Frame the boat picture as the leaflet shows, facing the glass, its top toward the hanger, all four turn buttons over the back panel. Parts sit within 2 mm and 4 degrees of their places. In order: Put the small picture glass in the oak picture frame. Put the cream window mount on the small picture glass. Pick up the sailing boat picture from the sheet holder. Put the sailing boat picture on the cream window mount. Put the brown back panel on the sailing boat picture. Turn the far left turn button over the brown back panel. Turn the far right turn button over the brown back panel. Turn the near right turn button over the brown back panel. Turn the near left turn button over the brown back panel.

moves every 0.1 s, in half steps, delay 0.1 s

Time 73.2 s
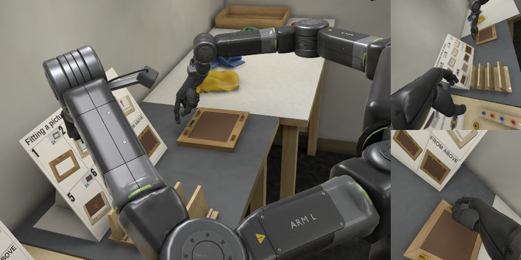C530 R489662560533594490410534528000t534581594i529611621m505539569r490538561l478537561e574604558 L451603421500600500528500404060t515490625i524416626m507416626r490459566l479461559e494594344

R503500499t500498501r500500498l500500496
R503514499t500498500m500501497r500500499
R504528497l500500499
R505540498
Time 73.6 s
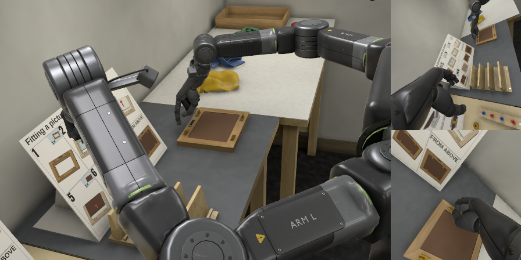C530 R489664560533594490410534528000t533578594i529610622m505540564r490538559l478537554e574604558 L451603421500600500528500404060t515490625i524416626m507416626r490459566l479461559e494594344

R508538497l501500500
R518526495
R527512491
R531502491
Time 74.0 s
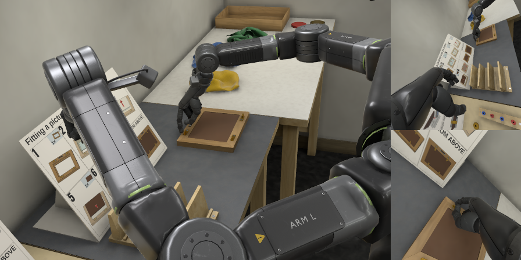C530 R491670559533594490410534528000t533578594i529610622m505540564r490538559l478538555e575608558 L451603421500600500528500404060t515490625i524416626m507416626r490459566l479461559e494594344

R532500493
R530498499
R529498505
R522498509
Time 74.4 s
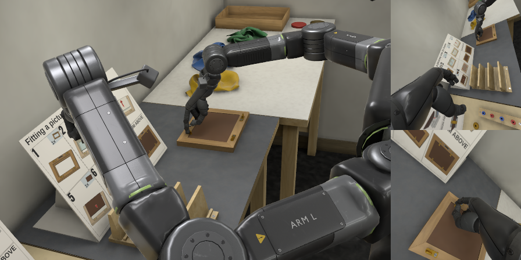C530 R496671558532594490410534528000t533578594i529611621m505540564r490538559l478538554e580608561 L451603421500600500528500404060t515490625i524416626m507416626r490459566l479461559e494594344

R517498511
R512498508
R506496505
R504482502i499498500
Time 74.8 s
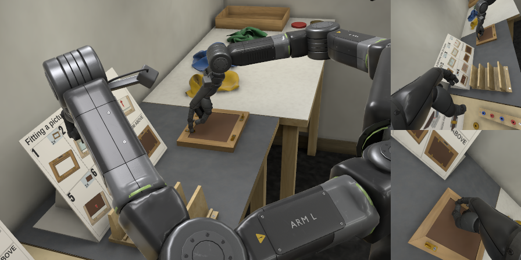C530 R499671560532594490410534528000t533578594i529611621m505540564r490538559l478538554e583608562 L451603421500600500528500404060t515490625i524416626m507416626r490459566l479461559e494594344

R502468505
R503466530
R504476560e499484502
R504490589i500501500
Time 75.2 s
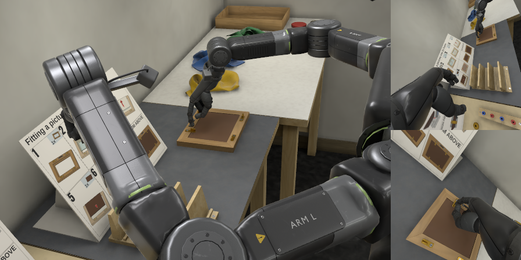C530 R499666563532594490410534528000t533578594i528609621m505540564r490538559l478538554e584606563 L451603421500600500528500404060t515490625i524416626m507416626r490459566l479461559e494594344

R503496604
R503498608
R506498607
R505498591
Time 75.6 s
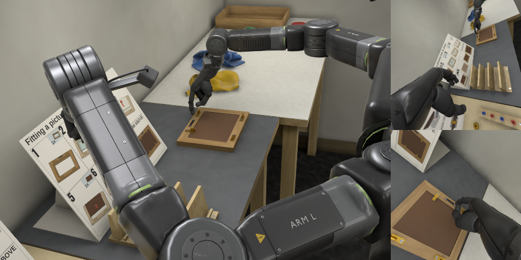C530 R500666583533594489410534528000t533578594i529610621m505540564r490538559l478538554e582605562 L451603421500600500528500404060t515490625i524416626m507416626r490459566l479461559e494594344

R504498571
R503498539
hold
hold
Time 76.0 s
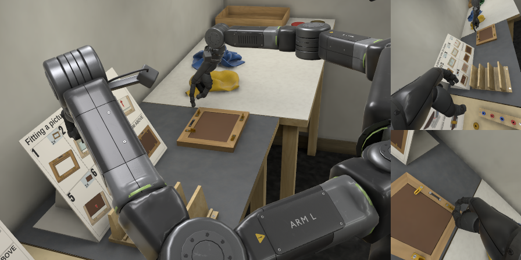C530 R500666595533594489410534528000t533578594i528610621m505540564r490538559l478538554e575606559 L451603421500600500528500404060t515490625i524416626m507416626r490459566l479461559e494594344

hold
R503506499
R504514497
R505522498
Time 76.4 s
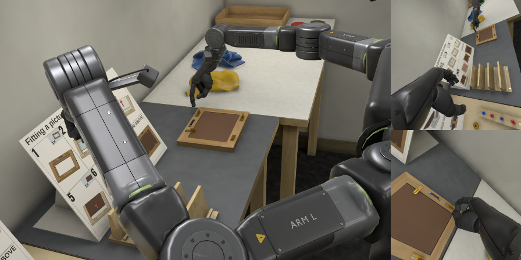C530 R500667595532594490410534528000t533578594i528610621m505540564r490538559l478538554e575606559 L451603421500600500528500404060t515490625i524416626m507416626r490459566l479461559e494594344

R508522497
R517516497
R528508493
R534502490
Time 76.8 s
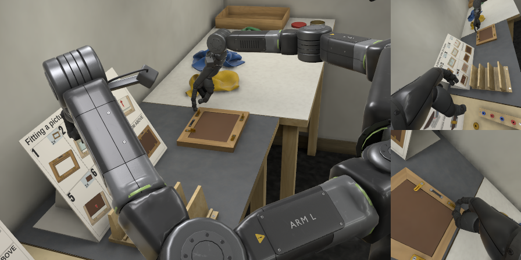C530 R502670594533594490410534528000t533578594i528610621m505540564r490538559l478538554e577608559 L451603421500600500528500404060t515490625i524416626m507416626r490459566l479461559e494594344

R531500486
R524498483e531490513
R517496479e524490510
R512496479
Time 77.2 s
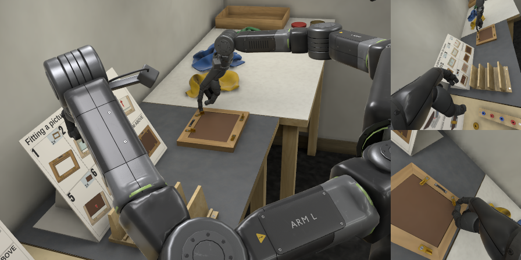C530 R507671592532594490410534528000t533578594i528611621m505540564r490538559l478538554e585608563 L451603421500600500528500404060t515490625i524416626m507416626r490459566l479461559e494594344

R509498482i501498501
R504498487
R503494490
R503482495
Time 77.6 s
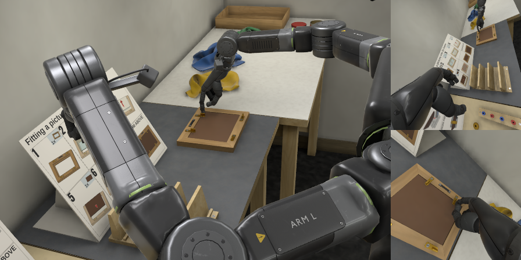C530 R508671589532594490410534528000t533578594i529609622m505540564r490538559l478538554e588607564 L451603421500600500528500404060t515490625i524416626m507416626r490459566l479461559e494594344

R506468496
R528466493500500500500
R554474489499500497500i500501500
R584486483498500495500
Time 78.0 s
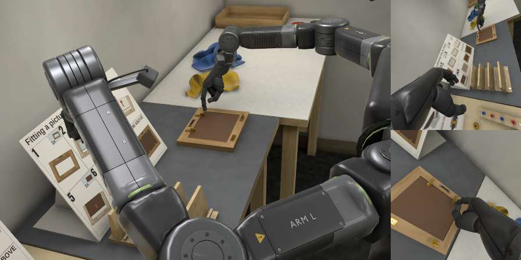C530 R511666588533594490410534528000t533578594i529609622m505540564r490538559l478538554e590606565 L451603421500600500528500404060t515490625i524416626m507416626r490459566l479461559e494594344

R597492478498500495500
R607496476498500495500
R605494475496500494500
R600496477496500494500
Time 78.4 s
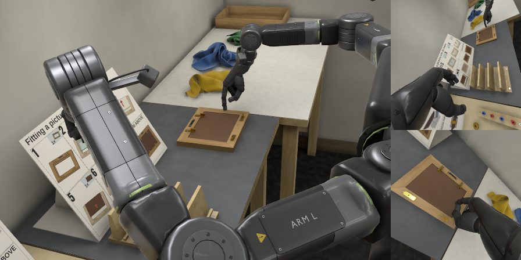C530 R529665584535593489411537528000t533578594i529610622m505540564r490538559l478538554e607604568 L451603421500600500528500404060t515490625i524416626m507416626r490459566l479461559e494594344

R591502477496500494500
R563516484
R530528492499500497500
R496526503
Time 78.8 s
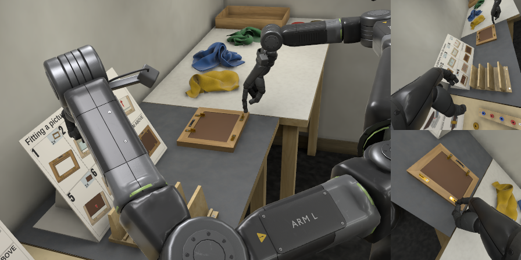C530 R544667581538592488413540528000t533578594i529610622m505540564r490538559l478538554e623603567 L451603421500600500528500404060t515490625i524416626m507416626r490459566l479461559e494594344

R476516508e474500503
R470504508
R471498504i500501499
R474496499
